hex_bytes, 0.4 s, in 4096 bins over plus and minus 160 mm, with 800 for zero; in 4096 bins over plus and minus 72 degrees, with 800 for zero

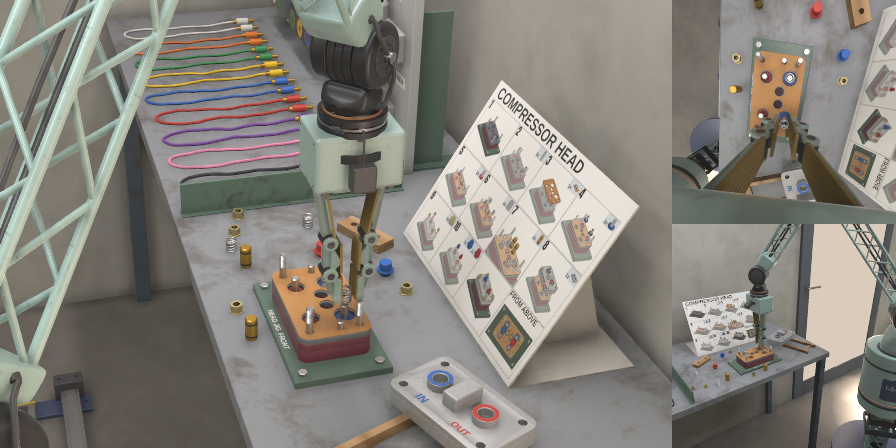R 35 823 1257, 0 100 0, 96 0 29, 18. Base. Camera 930, 1 50 86, 100 -3 0

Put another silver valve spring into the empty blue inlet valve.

7FF80284B800800800E86800800800
